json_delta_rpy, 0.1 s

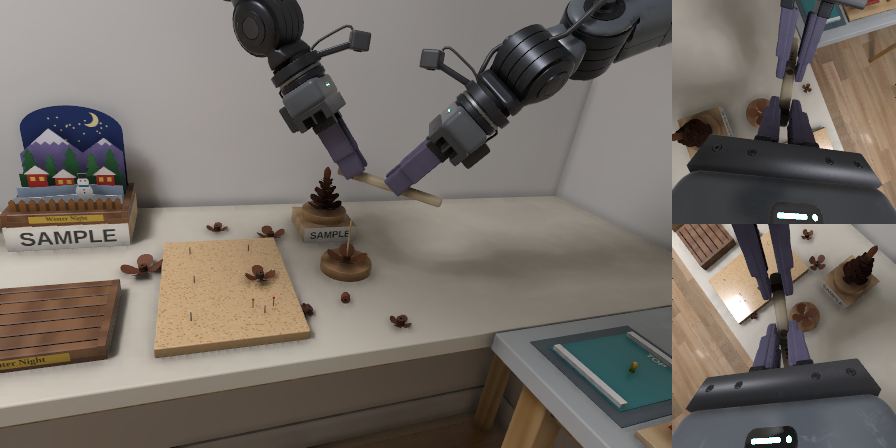R 351 -56 177, 32 54 -78, 86 -50 0, 16. L 384 -1 188, -30 -53 -79, -87 50 0, 16. Base. Camera -144 221 354, 85 -33 -41, -32 -94 10

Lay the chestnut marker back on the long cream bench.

{"right": {"grip": 0.00}, "left": {"grip": 0.00}}
